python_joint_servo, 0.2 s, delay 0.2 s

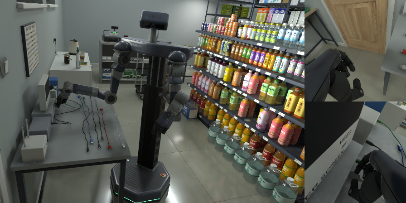R joints 28 20 16 83 -42 -83 91, 348 -582 33, 23 -20 -95, -65 -76 1, 5, tips 17 33 107, 18 60 110, 7 46 63, -10 44 55, -22 42 51. L joints 45 17 -17 114 36 -98 -5, 437 270 154, 0 -34 -94, -100 0 0, 9, tips 18 -29 106, 18 -64 108, 7 -43 74, -10 -41 66, -21 -39 59. Torso joints 612. Base. Camera 1408 675 752, -85 -38 -37, -45 89 10
right.servo_j([0.487, 0.343, 0.274, 1.446, -0.730, -1.452, 1.591])
right.gripper.move(0.005)
right.move_thumb(0.017, 0.033, 0.107)
right.move_index(0.018, 0.060, 0.110)
right.move_middle(0.007, 0.046, 0.063)
right.move_ring(-0.010, 0.044, 0.055)
right.move_little(-0.022, 0.042, 0.051)
left.servo_j([0.791, 0.288, -0.299, 1.982, 0.636, -1.709, -0.095])
left.gripper.move(0.009)
left.move_thumb(0.018, -0.029, 0.106)
left.move_index(0.018, -0.064, 0.108)
left.move_middle(0.007, -0.043, 0.074)
left.move_ring(-0.010, -0.041, 0.066)
left.move_little(-0.021, -0.039, 0.059)
torso.move(0.612)
base.move(0.000, 0.000, 0.000)

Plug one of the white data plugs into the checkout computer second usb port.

right.servo_j([0.480, 0.322, 0.272, 1.473, -0.722, -1.448, 1.590])
right.gripper.move(0.000)
right.move_thumb(0.021, 0.056, 0.090)
right.move_index(0.025, 0.033, 0.090)
right.move_middle(0.007, 0.045, 0.062)
right.move_ring(-0.010, 0.043, 0.056)
left.servo_j([0.792, 0.288, -0.299, 1.981, 0.636, -1.709, -0.096])
left.gripper.move(0.010)
left.move_index(0.018, -0.064, 0.107)
left.move_little(-0.021, -0.038, 0.059)
base.move(0.000, 0.000, 0.001)
